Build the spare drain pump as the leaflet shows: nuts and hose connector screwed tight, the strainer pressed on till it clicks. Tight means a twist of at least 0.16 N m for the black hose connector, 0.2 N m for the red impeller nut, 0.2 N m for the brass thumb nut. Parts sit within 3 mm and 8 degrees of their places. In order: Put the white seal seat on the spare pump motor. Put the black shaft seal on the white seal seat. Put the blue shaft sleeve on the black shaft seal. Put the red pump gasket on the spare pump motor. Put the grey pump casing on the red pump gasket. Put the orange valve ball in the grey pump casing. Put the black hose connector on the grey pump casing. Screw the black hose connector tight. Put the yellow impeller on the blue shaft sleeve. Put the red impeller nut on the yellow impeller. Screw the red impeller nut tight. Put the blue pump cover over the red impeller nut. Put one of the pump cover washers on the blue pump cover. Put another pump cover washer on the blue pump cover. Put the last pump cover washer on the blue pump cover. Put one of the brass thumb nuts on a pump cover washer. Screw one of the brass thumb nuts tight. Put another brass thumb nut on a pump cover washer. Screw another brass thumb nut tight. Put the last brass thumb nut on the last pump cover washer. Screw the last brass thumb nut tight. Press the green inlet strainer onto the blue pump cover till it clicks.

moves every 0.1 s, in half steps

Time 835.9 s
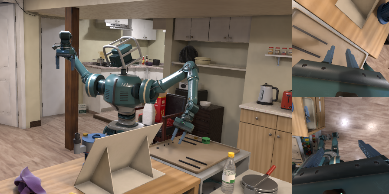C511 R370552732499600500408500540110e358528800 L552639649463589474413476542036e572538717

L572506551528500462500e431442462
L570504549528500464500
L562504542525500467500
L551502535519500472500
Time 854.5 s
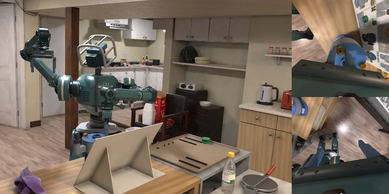C511 R355552673500600499400500493110e312528727 L454624624500600500519500402025e510578674

L500510500
L500508500
hold
L500504498
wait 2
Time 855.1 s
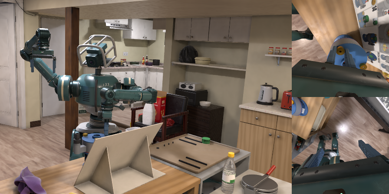C511 R355552673500600499400500493110e312528727 L454625624500600500519500402025e510578674

L500504498500544500500
L500504498498588500500
L500504498498606500500
L500504498498608500500
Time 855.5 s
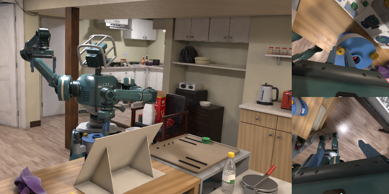C511 R355552673500600499400500493110e312528727 L454625625500600500460500408025e510579674

L501504496498608500500
L501504496498608500500
L501504496498608500500
L501504496498608500500
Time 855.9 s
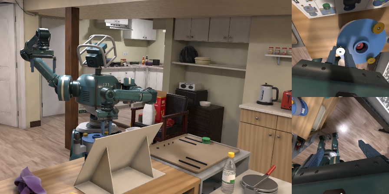C511 R355552673500600499400500493110e312528727 L454625625500600501407501464025e510579674

L499504496498608501500
L499504496498608501500
L499504496498608500500
L499504496498608500500
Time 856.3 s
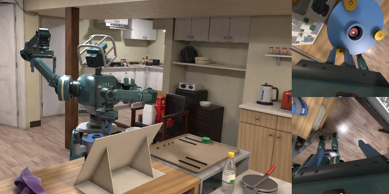C511 R355552673500600499400500493110e312528727 L455625625501600501409500541025e510580674

L497504495498608501500
L497504495498608501500
L497504495498608500500
L497504495498608500500
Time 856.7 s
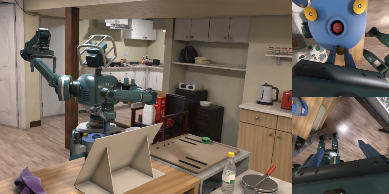C511 R355552673500600499400500493110e312528727 L455625625501600500465500593025e510580674

L497504497498608500500
L497504497498610501500
L497504497500608502500
L497504497498608500500
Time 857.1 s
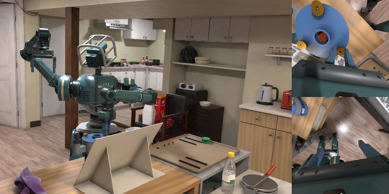C511 R355552673500600499400500493110e312528727 L455625624500600500542500591025e510580674

L496504499498608500500
L496504499500608500500
L496504499500608500500
L496504499500608502500
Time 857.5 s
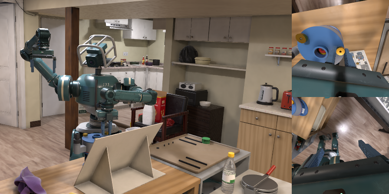C511 R355552673500600499400500493110e312528727 L455625624500600500594500534025e509581674

L498504500500608502500
L498504500498608500500
L498504500498608500500
L498504500500602500500
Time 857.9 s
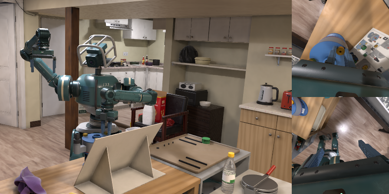C511 R355552673500600499400500493110e312528727 L454625624500600500591500458025e510581674

L500504500500566500500
L500504500
hold
hold
L502504500500500500514
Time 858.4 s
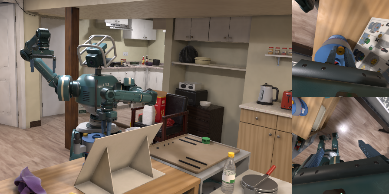C511 R355552673500600499400500493110e312528727 L454625624500600500581500441025e510581674

L502504500500494500510
L502504500500456500500
L502500500500416500500e500490500
L500500502502396500500
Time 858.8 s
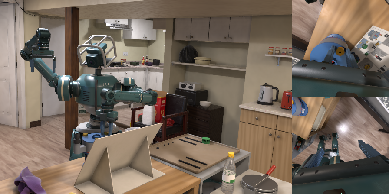C511 R355552673500600499400500493110e312528727 L455626624500600500595500469035e510581674

L500498500502390500500
L500498500500390500500
L500500500500390500500
L500500500500392502500
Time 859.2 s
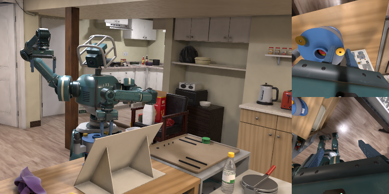C511 R355552673500600499400500493110e312528727 L455625624500600500588500548035e510580674

L500500500500392502500
L500500500502390500500
L500500500502392500500
L500500500500392500500
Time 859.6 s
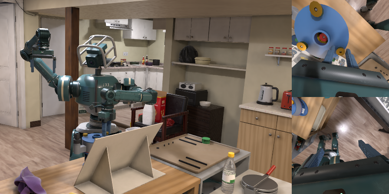C511 R355552673500600499400500493110e312528727 L455625624500600500526500596035e510580674

L500500500500396500500
L500498500500420500500
L500500500500448500500
L500500500500462500500
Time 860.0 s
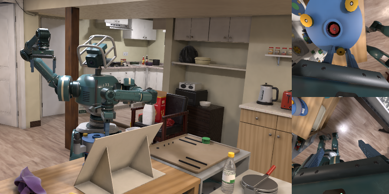C511 R355552673500600499400500493110e312528727 L455625624501600500468500595035e510580674

L500500500502464500500
L500500500502464500500
L500500500500464500500
L500500500500464500500
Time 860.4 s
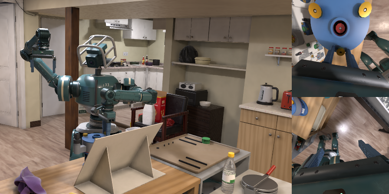C511 R355552673500600499400500493110e312528727 L455625624500600500443500582035e510580674

L500500500500464500500
L500500500500464500500
L500500500500464500500
L500500500500466500500
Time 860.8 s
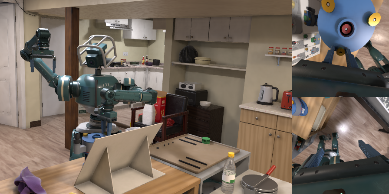C511 R355552673500600499400500493110e312528727 L455625624500600500423500564035e510580674

L500500500500466500500
L500500500500464500500
L500500500500464500500
L500500500500464500500
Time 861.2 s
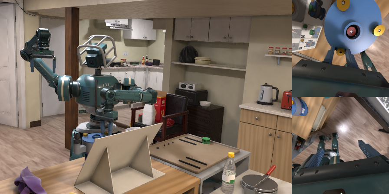C511 R355552673500600499400500493110e312528727 L455625624500600500409500542035e510580674

L500500500500464500500
L500500500500464500500
L500500500500466500500
L500500500500466500500
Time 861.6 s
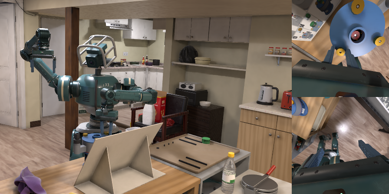C511 R355552673500600499400500493110e312528727 L455625624500600500401500516035e510579674

L500500500500464500500
L500500500500464500500
L500500500500464500500
L500500500500464500500
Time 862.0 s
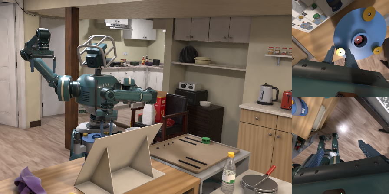C511 R355552673500600499400500493110e312528727 L455625624500600500401500489035e510579674

L500500500500460500500
L500500500500436502500
L500498500501408502500
L500498500502394500500
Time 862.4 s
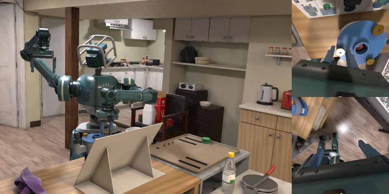C511 R355552673500600499400500493110e312528727 L455625624500600500417500445035e510579674

L500500500502392500500
L500500500500392500500
L500500500500390500500
L500500500502390500500
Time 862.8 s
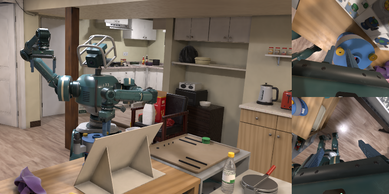C511 R355552673500600499400500493110e312528727 L455625624500600500483500402035e510579674

L500500500502398500500
L500500500500436500500
hold
hold
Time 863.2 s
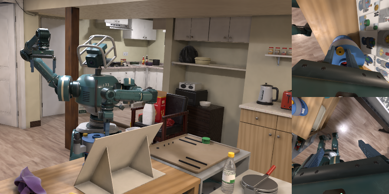C511 R355552673500600499400500493110e312528727 L455625624500600500531500405035e510579674

L500500500500500500481
hold
hold
hold
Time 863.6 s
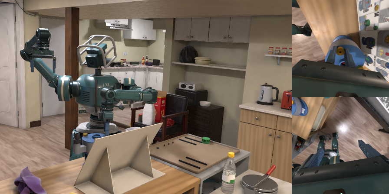C511 R355552673500600499400500493110e312528727 L455625624500600500531500405025e510579674

L500500500500508500500
L500500500500546500500
L500500500500580500500
L500500500500574500500
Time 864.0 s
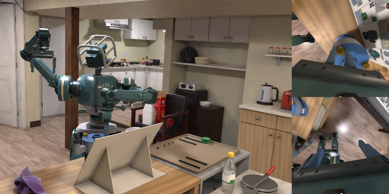C511 R355552673500600499400500493110e312528727 L455625624500600500500500400025e510579674

L500500500500552500500
L500500500500540500500
L500500500500536500500
L500500500498536500500
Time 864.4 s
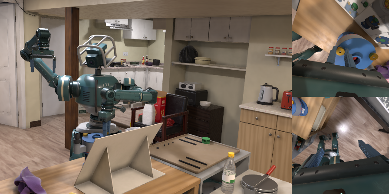C511 R355552673500600499400500493110e312528727 L454625624500600500467500406025e510579674

L500500500498536500500
L500500500500536500500
L500500500500536500500
L500500500498536500500
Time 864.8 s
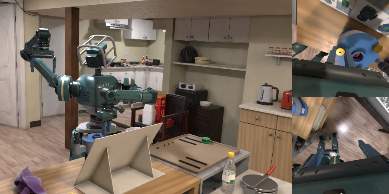C511 R355552673500600499400500493110e312528727 L454625624500600500443500418025e510580674

L500500500500536500500
L500500500500534500500
L500500500500534500500
L500500500500536500500e500494500
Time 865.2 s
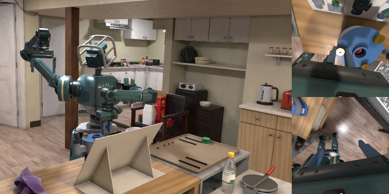C511 R355552673500600499400500493110e312528727 L454625624500600501423500436025e510580674

L500500500498536500500
L502500500498536500500
L502500500500536500500
L500500500500536500500
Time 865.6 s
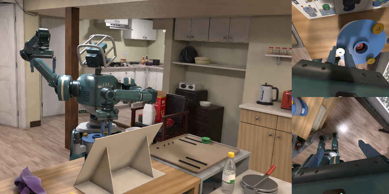C511 R355552673500600499400500493110e312528727 L454625624500600500409500459025e510579674

L500500500500540500500
L502500500500566500500
L502500500500588500500
L502500500500576500500
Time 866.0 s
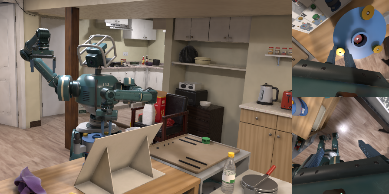C511 R355552673500600499400500493110e312528727 L454625624500600501400500504025e510579674

L502500500498552500500
L502500500500538500500
L502500500500536500500
L502500500500536500500
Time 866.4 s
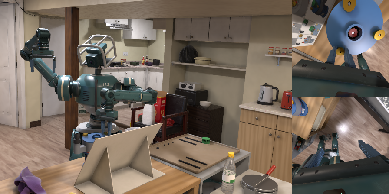C511 R355552673500600499400500493110e312528727 L454625624500600500407500537025e510580674

L502500500500540500500
L502500500500564500500
L502500500498592500500
L502500500498606500500
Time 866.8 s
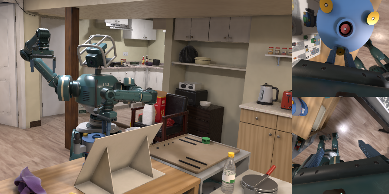C511 R355552673500600499400500493110e312528727 L454625624500600500435500576025e510580674

L502500500498608500500
L502500500498610500500
L502500499499610498500
L502500499499608498500
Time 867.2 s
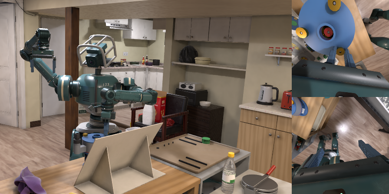C511 R355552673500600499400500493110e312528727 L454625624500600500510500599025e510580674

L502500499498608500500
L502500499498610500500
L502500499498608500500
L502500499498608500500
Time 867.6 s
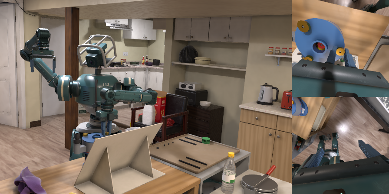C511 R355552673500600499400500493110e312528727 L454625625500600501579500562025e510581674

L502500499498608500500
L502500499498608500500
L502500499498610500500
L502500499498610501500
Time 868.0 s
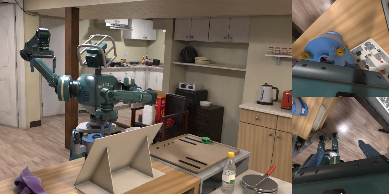C511 R355552673500600499400500493110e312528727 L454625625500600500599500486025e510581674

L500500498498602500500
L500500498500564500500
L500500498500522500500
hold
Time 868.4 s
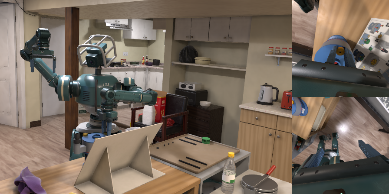C511 R355552673500600499400500493110e312528727 L454625625500600500581500441025e510581674

hold
L500500498500454500515
L500500498500410500510
L500500498500392500500
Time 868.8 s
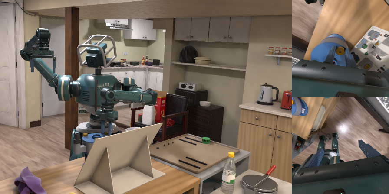C511 R355552673500600499400500493110e312528727 L455625624500600500595500469034e510581674

L500500500500390500500
L500498502500390502500e502492500
L500498502500392502500
L500500500502390500500
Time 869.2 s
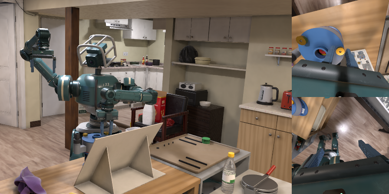C511 R355552673500600499400500493110e312528727 L455625624500600499588500548035e510580674

L500500500502390500500
L500500500502392500500
L500500500500392500500
L500500500500390500500
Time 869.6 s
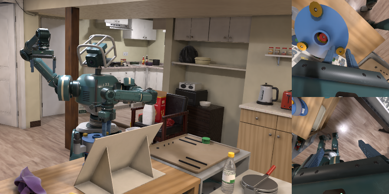C511 R355552673500600499400500493110e312528727 L455625624500600500527500596035e510580674

L500498500500396500500
L500498500500422502500
L500500500500448502500
L500500500500460500500
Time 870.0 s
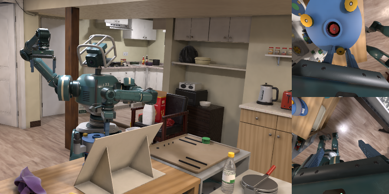C511 R355552673500600499400500493110e312528727 L455625624500600500468500595035e510580674

L500500500500464500500
L500500500500466500500
L500500500500464500500
L500500500502464500500
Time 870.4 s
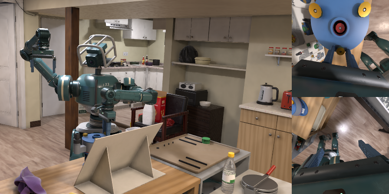C511 R355552673500600499400500493110e312528727 L455625624500600500443500582035e510580674

L500500500502464500500
L500500500500464500500
L500500500500464500500
L500500500500466500500
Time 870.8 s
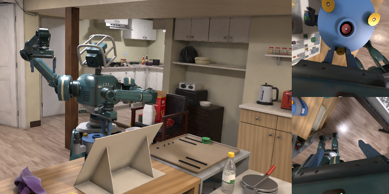C511 R355552673500600499400500493110e312528727 L455625624500600500423500564035e510580674

L500500500500466500500
L500500500500464500500
L500500500500464500500
L500500500500464500500
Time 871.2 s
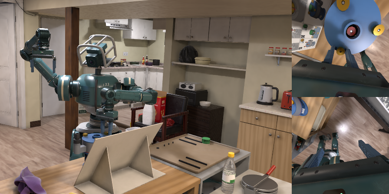C511 R355552673500600499400500493110e312528727 L455625624500600500409500542035e510580674

L500500500500464500500
L500500500500466500500
L500498500500466500500
L500498500500464500500
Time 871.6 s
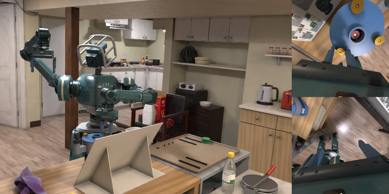C511 R355552673500600499400500493110e312528727 L455625624500600500401500516035e510580674

L500500500502464500500
L500500500502464500500
L500500500500464500500
L500500500500464500500
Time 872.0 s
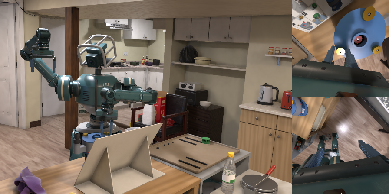C511 R355552673500600499400500493110e312528727 L455625624500600500401500489035e510580674

L500500500500460500500
L500500500500436500500e500494500
L500500500500408500500
L500500500502394500500
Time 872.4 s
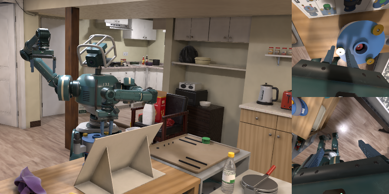C511 R355552673500600499400500493110e312528727 L455625624500600500417500445035e510579674

L500500500502392500500
L500500500500390500500
L500500500500390500500
L500500500502392500500
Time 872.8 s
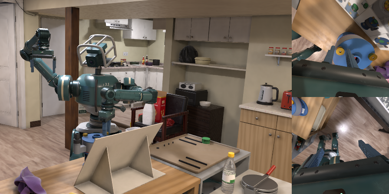C511 R355552673500600499400500493110e312528727 L455625624500600500482500402035e510579674

L500500500502398500500
L500500500500436500500
L500500500500476500500
hold
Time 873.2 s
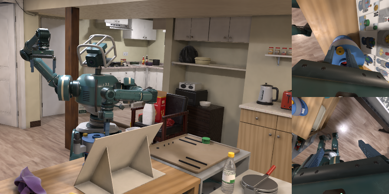C511 R355552673500600499400500493110e312528727 L455625624500600500531500405035e510579674

L500500500500500500481
hold
hold
hold
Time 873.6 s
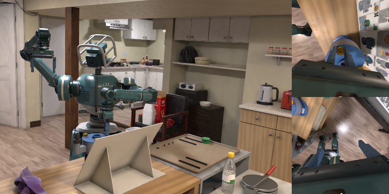C511 R355552673500600499400500493110e312528727 L455625624500600500531500405025e510579674

L500500500500508500500
L500500500500546500500
L500500500500580500500
L500500500500576500500
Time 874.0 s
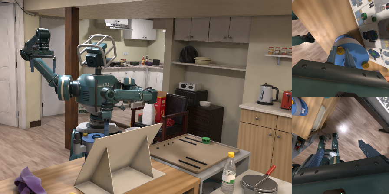C511 R355552673500600499400500493110e312528727 L455625624500600500500500400024e510579674

L500500500500552500500
L500500500498538500500
L500500500498536500500
L500500500500536500500
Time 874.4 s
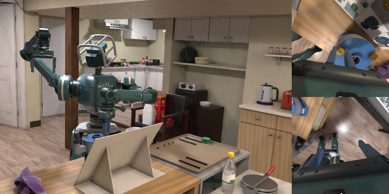C511 R355552673500600499400500493110e312528727 L455625624500600500467500406024e510579674

L500500500500536500500
L500500500500536500500
L500500500500536500500
L500500500500536500500
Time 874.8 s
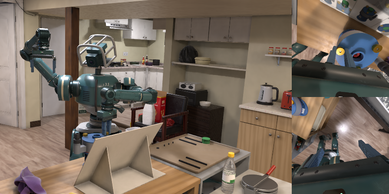C511 R355552673500600499400500493110e312528727 L455625624500600500443500418024e510579674

L500500500500536500500
L500500500500536500500
L500500500500534500500
L500500500500534500500
